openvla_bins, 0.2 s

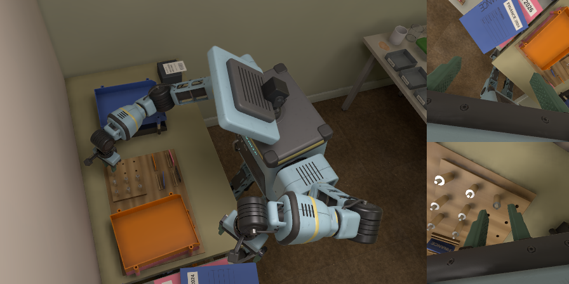R -451 108 1692, -8 55 83, -83 -50 25, 32. L 72 285 1073, -9 55 83, -78 -56 28, 110. Base. Camera 1611, 8 -55 -83

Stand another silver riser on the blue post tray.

128 131 129 128 128 128 74 128 128 128 128 128 128 255 128 128 128
